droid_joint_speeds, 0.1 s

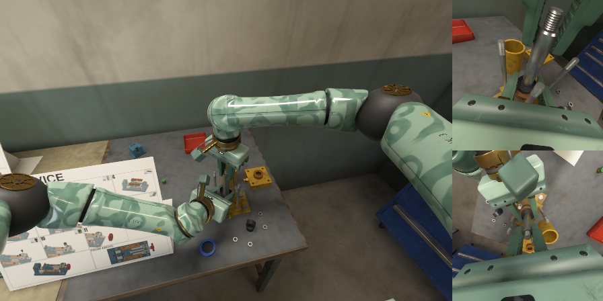R joints 91 25 -98 91 116 -96 146, 481 -98 180, 0 0 -100, 77 64 0, 19. L joints 80 8 -125 93 -1 -50 -55, 481 -98 90, 62 -62 -48, -71 -70 0, 36. Torso joints 400. Base. Head -13 44. Camera 127 -18 621, 71 -16 -69, -22 -98 0

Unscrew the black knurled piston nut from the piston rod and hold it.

[-0.01, -0.01, 0.01, -0.04, 0.03, -0.02, -0.07, 0.71, 0.00, 0.00, 0.00, 0.00, 0.00, 0.00, 0.00, 1.00, 0.000, 0.000, 0.000, 0.00, 0.00, 0.00]
